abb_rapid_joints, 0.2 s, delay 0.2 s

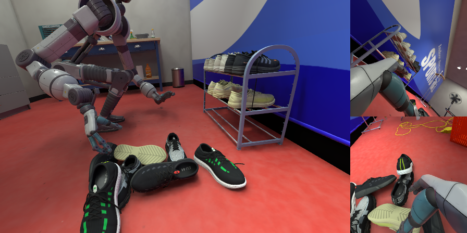R joints -12 12 41 112 32 -39 100, 238 -654 175, 66 16 -74, -27 -86 -43, 119, tips 21 -11 153, 30 127 154, 6 128 155. L joints 47 36 -49 81 -3 57 99, 524 43 204, -18 -98 5, -91 15 -38, 119, tips 21 13 152, 30 -130 154, 6 -130 154. Torso joints 8. Camera 487 -1363 501, 8 94 -33, 99 -11 -8
T_ROB_R: MoveAbsJ [-11.8,11.9,41.3,112.0,32.0,-38.7,99.5], vmax, fine, tool0;
T_ROB_R: g_MoveTo 118.5;
T_ROB_R: Set_thumb [21.1,-11.4,152.6];
T_ROB_R: Set_index [30.2,127.3,154.4];
T_ROB_R: Set_middle [5.8,127.8,154.7];
T_ROB_L: MoveAbsJ [46.8,36.4,-49.2,80.6,-3.3,57.0,99.1], vmax, fine, tool0;
T_ROB_L: g_MoveTo 119.0;
T_ROB_L: Set_thumb [21.4,13.5,151.9];
T_ROB_L: Set_index [29.9,-129.6,153.6];
T_ROB_L: Set_middle [5.8,-130.1,154.5];
Set_torso [7.6];

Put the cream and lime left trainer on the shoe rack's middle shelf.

T_ROB_R: MoveAbsJ [-14.4,13.4,40.2,111.6,34.8,-36.1,100.2], vmax, fine, tool0;
T_ROB_R: g_MoveTo 118.1;
T_ROB_R: Set_thumb [21.0,-11.4,152.6];
T_ROB_R: Set_index [30.1,126.7,154.5];
T_ROB_R: Set_middle [5.8,127.7,154.7];
